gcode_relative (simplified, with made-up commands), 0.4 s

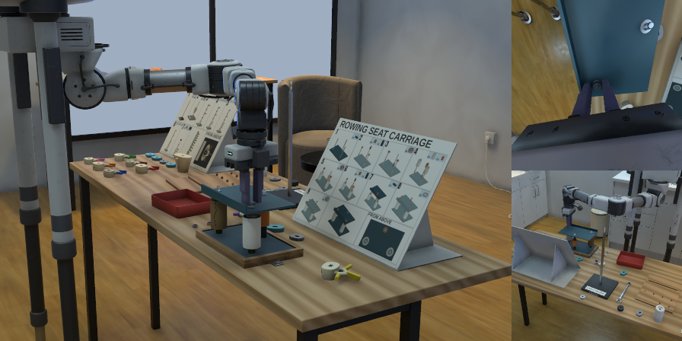R 444 -490 143, 0 0 -100, 100 9 0, 20. Base. Camera -299 -1731 539, 51 83 -23, 85 -52 0

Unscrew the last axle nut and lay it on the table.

G91 G1 X0.2 Y-0.5 Z-0.3 A-0.2 B0.0 C-0.2 S9.5
